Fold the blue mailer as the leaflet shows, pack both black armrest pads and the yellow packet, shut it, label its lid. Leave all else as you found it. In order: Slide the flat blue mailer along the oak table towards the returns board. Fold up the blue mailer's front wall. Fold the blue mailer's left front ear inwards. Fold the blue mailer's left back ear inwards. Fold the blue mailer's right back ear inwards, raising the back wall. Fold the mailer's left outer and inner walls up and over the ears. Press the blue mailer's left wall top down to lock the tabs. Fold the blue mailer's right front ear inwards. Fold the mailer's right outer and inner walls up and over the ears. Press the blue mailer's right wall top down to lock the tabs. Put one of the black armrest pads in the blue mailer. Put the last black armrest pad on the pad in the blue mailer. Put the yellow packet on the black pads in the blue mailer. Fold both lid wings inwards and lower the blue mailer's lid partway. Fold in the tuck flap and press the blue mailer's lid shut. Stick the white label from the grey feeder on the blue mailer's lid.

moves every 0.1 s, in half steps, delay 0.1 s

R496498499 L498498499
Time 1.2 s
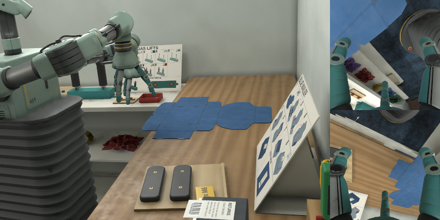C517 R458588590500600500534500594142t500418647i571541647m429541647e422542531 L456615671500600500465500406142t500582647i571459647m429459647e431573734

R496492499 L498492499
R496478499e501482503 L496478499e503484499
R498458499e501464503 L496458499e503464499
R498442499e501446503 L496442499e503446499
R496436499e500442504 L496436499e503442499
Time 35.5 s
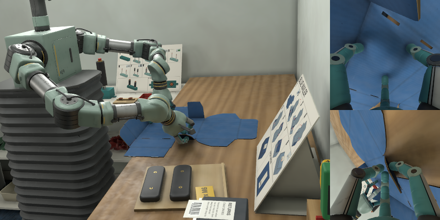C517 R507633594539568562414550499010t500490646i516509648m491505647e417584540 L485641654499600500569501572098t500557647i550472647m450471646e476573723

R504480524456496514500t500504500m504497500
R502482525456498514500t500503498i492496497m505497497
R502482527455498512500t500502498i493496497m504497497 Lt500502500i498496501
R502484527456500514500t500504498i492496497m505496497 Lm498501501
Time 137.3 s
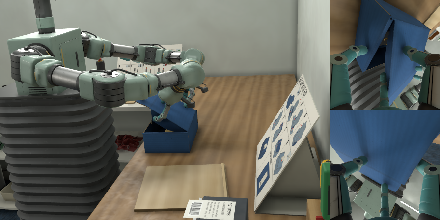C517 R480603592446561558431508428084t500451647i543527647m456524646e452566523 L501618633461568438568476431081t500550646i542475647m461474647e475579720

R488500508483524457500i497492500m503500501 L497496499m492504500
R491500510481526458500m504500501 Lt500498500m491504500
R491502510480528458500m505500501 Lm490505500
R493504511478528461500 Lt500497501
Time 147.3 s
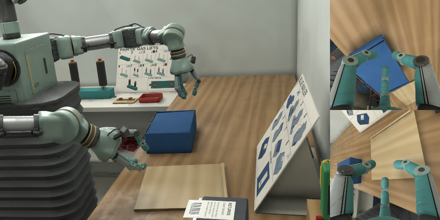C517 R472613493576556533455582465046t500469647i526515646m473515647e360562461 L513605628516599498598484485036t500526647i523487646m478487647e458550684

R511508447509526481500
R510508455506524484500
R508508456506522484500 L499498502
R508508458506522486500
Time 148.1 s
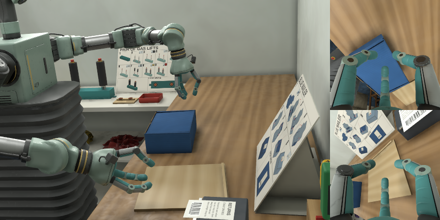C517 R476616479590540519463591481047t500469647i527516647m473516647e357565461 L513605628516599498598484485036t500526647i523487646m478487647e458550684

R502504470503522489500e484574515
R501504468503520491500e484570517
R500504473503518491500e489564518
R503504476503518491500e491562519
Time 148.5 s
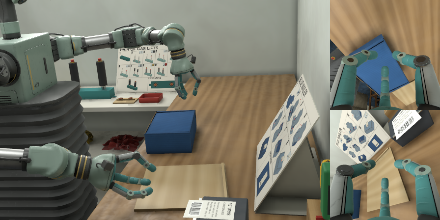C517 R477617474593535509466593487047t500469647i527516647m473516647e354576464 L513605628516599498598484485036t500526647i523487646m478487647e458550684

R503506476503518491500e494562521
R504504478503518491500
R505504474503518489500
R514512456506530484500
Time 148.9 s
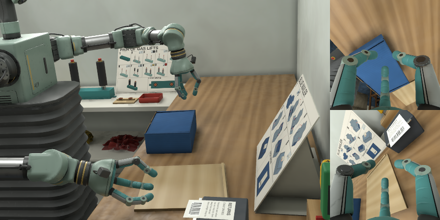C517 R478618468596529499471595493047t500469647i527516647m473516647e352588468 L513605628516599498598484485036t500526647i523487646m478487647e458550684

R524520432510544476500
R538530430510544478500e551654602
R551532445506532484500e570614588
R546524472e567562555
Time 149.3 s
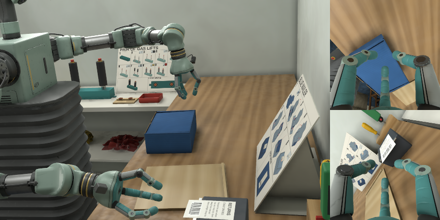C517 R484623457596519479482598504047t500469647i527516647m473516647e357611482 L513605628516599498598484485036t500526647i523487646m478487647e458550684

R530510489
hold
hold
R497494503
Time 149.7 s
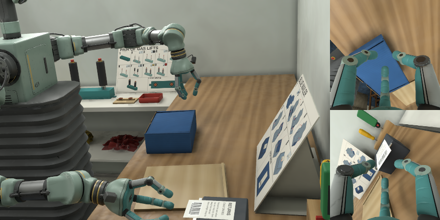C517 R488624455596517477483599504047t500469647i527516647m473516647e362614484 L513605628515599498598484485036t500526647i523487646m478487647e458550684

hold
hold
R499496504
L499498504
hold
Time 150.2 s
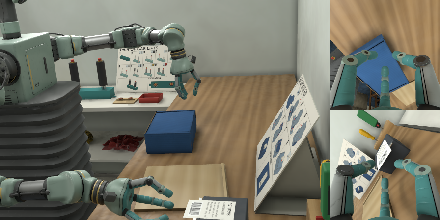C517 R488624455596517477483599504047t500469647i527516647m473516647e362614485 L513605628516599498598484485036t500526647i523487646m478487647e458550684

hold
hold
R520500498t500502500i498499500m502499500
R540502494t500505500i496497500m505497500e552500507
R553504490i496497500e565498510
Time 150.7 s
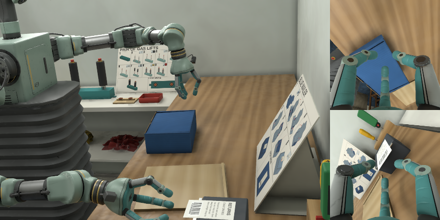C517 R489625455596517477483599504045t500470647i526515647m474515647e365614485 L513605628516599498598484485036t500526647i523487646m478487647e458550684

R550502492t500505500i496497500m505497500e562496511
R541500492t500505500i495498500m505497500e554492507
R532498495t500505500i495498500m505497500 L496498501
R520496498t500505500i495498500m505497500
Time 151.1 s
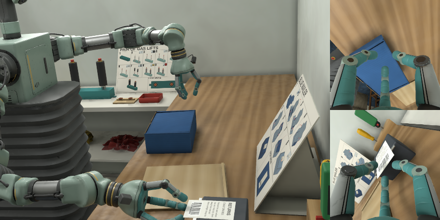C517 R497626453596517477483599504033t500475647i522512647m479512647e372613486 L513605628515599498598484485036t500526647i523487646m478487647e458550684

Rt500505500i495497500m505497500
Rt500505500i495497500m505497500
Rt500505500i495497500m505497500
Rt500505500i495497500m505497500
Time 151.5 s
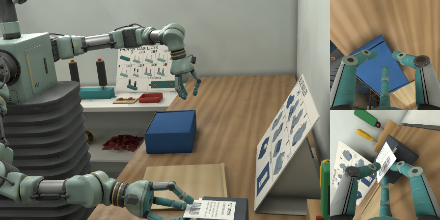C517 R500626453596517477483599504019t500483647i515509647m485508647e375613486 L513605628516599498598484485036t500526647i523487646m478487647e458550684

Rt500505500i495497500m505497500
Rt500505500i495497500m505497500
Rt500505500i495497500m505497500
Rt500505500i495497499m505497499
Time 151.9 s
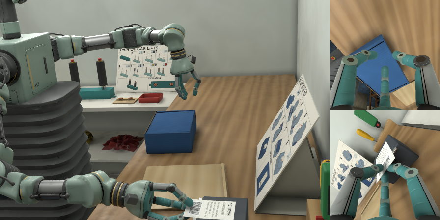C517 R500626453596517477483599504006t500489647i510506647m491505647e375613486 L513605628516599498598484485036t500526647i523487646m478487647e458550684

Rt500505500i495497499m505497499
Rt500504498i495497497m506496497
Rt500509494i488492492m513492491
Rt500515490i481489486m519488485
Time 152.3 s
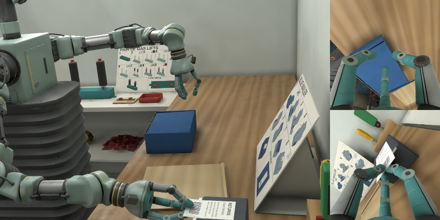C517 R500626453596517477483599504000t500491647i507504647m493504647e375613486 L513605628516599498598484485036t500526647i523487646m478487647e458550684

Ri481489485m520488484
Rt500516491i481489486
R496494501t500515491
R492486502
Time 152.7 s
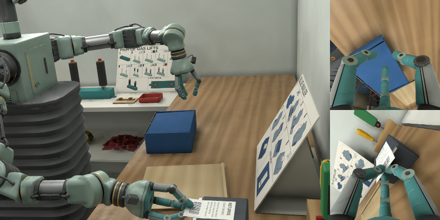C517 R500626453596517477483599504000t500492646i506503646m495503646e376612486 L513605628515599498598484485036t500526647i523487646m478487647e458550684

R488474503
R485464505e493508506
R485454505m519489486e495506504
R490438507e500498500
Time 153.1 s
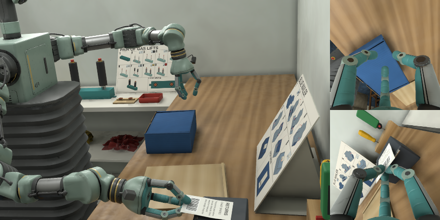C517 R498621453596517477483599504000t500492646i506503646m495503646e374613487 L513605628516599498598484485036t500526647i523487646m478487647e458550684

R492424507e500486487
R494418516502492499500e496470472
R494426529500484500500e490456459
R492448544500474500500
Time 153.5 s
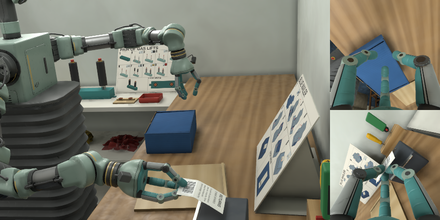C517 R497609455596517480483599504000t500492646i506503646m495503646e372610483 L513605628515599498598484485036t500526647i523487646m478487647e458550684

R491472553500470500500
R492488557500466500500
R493494561500466500500
R490494559500466500500e493420454
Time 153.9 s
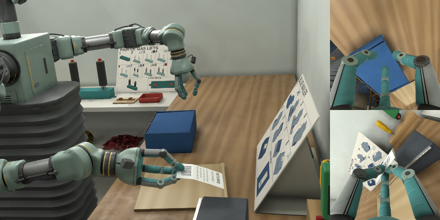C517 R497606463598517496483598501000t500492646i506503646m495503646e369602477 L513605628516599498598484485036t500526647i523487646m478487647e458550684

R488498564500468500500e496450474
R488496566500470500500e501490496
R489496576500468500500
R489494597502466499500
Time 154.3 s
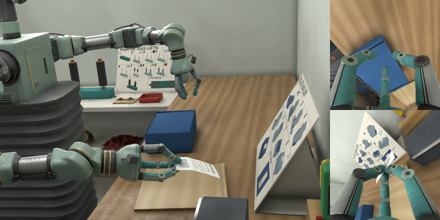C517 R495606474597518514483598497000t500492646i506503646m495503646e367592471 L513605628516599498598484485036t500526647i523487646m478487647e458550684

R487494619501462498500
R486496636499466498500
R485498640500472500500e512516511
R485498634500482500500e512504505
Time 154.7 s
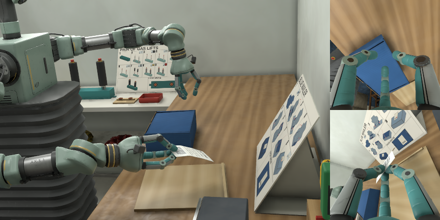C517 R493606497592517535484599494000t500492646i506503646m495503646e368597473 L513605628516599498598484485036t500526647i523487646m478487647e458550684

R485498624500490500500e514508506
R484496622500494500500e516536525
R484496630500496500500e517580558
R485498638e522604581
